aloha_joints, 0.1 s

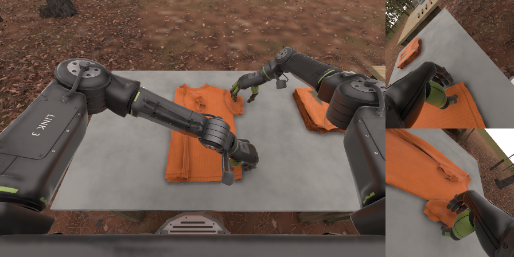R joints 81 26 -102 34 138 -66 -84, 619 -219 42, -1 1 -100, 20 98 1, 44, tips 14 17 124, 21 76 125, 4 76 125, -13 76 121, -28 78 110. L joints 86 3 -112 104 61 -36 30, 308 -157 36, 0 1 -100, -7 100 1, 30, tips 15 -24 125, 21 -69 125, 4 -69 125, -12 -70 122, -28 -73 109. Torso joints 390. Base. Head 0 55. Camera 96 -2 568, 57 0 -82, 0 -100 0
[1.504, 0.055, -1.958, 1.820, 1.070, -0.624, 0.522, 0.32, 0.015, -0.024, 0.125, 0.021, -0.069, 0.125, 0.004, -0.069, 0.125, -0.012, -0.070, 0.122, -0.028, -0.073, 0.109, 1.406, 0.458, -1.778, 0.595, 2.401, -1.151, -1.475, 0.46, 0.014, 0.017, 0.124, 0.021, 0.076, 0.125, 0.004, 0.076, 0.125, -0.013, 0.076, 0.121, -0.028, 0.078, 0.110, 0.390, 0.000, 0.000, 0.000, 0.000, 0.958]

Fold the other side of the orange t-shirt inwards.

[1.501, 0.047, -1.975, 1.810, 1.058, -0.609, 0.532, 0.31, 0.015, -0.024, 0.125, 0.021, -0.070, 0.125, 0.004, -0.070, 0.125, -0.012, -0.070, 0.122, -0.028, -0.072, 0.109, 1.394, 0.450, -1.776, 0.577, 2.404, -1.152, -1.487, 0.46, 0.015, 0.017, 0.124, 0.021, 0.076, 0.125, 0.004, 0.076, 0.125, -0.013, 0.076, 0.121, -0.028, 0.078, 0.110, 0.396, 0.000, 0.000, 0.000, 0.000, 0.958]
